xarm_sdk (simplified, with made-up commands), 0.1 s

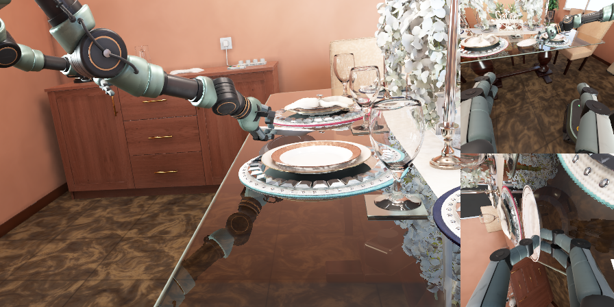R 699 -174 811, 80 27 -53, -50 -17 -85, 0, tips 0 -2 143, 12 11 144, -12 10 145. L 504 351 930, 31 -87 -37, -94 -35 2, 126, tips 0 75 145, 12 -74 147, -12 -74 147. Camera -81 -1136 1086, 53 81 -26, 81 -57 -11
right.set_servo_cartesian([698.6, -174.1, 811.4, -122.0, -0.1, -71.6])
right.set_gripper_position(0)
right.move_thumb(0.0, -2.5, 142.7)
right.move_index(11.5, 11.1, 144.4)
right.move_middle(-11.5, 9.8, 144.8)
left.set_servo_cartesian([504.0, 350.5, 930.1, 177.0, -68.2, -66.9])
left.set_gripper_position(850)
left.move_thumb(0.0, 75.2, 145.4)
left.move_index(11.5, -74.1, 146.5)
left.move_middle(-11.5, -74.1, 146.5)

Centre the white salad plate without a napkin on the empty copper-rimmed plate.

right.set_servo_cartesian([698.5, -174.1, 824.3, -116.3, 0.2, -71.6])
right.set_gripper_position(2)
right.move_thumb(0.0, 14.0, 132.3)
right.move_index(11.5, -1.8, 138.7)
right.move_middle(-11.5, -5.0, 138.1)
left.set_servo_cartesian([504.4, 350.7, 929.9, 177.1, -68.1, -67.0])
